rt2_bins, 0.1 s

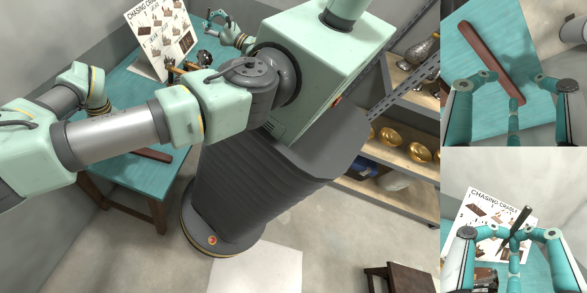R 500 -163 1087, 98 17 4, 17 -99 -1, 5, tips 0 -16 132, 6 5 132, -5 5 133. L 334 366 915, -5 -3 -100, -49 87 0, 60, tips 0 38 146, 33 -19 147, -33 -19 147. Base. Camera -86 479 1522, 27 -50 -83, -70 -69 18

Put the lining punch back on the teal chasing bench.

0 128 128 128 128 128 128 255 128 128 128 128 128 128 128 128 128 127 141 140 128 128 128 148 128 128 128 128 128 128 128 128 128 128 128 128
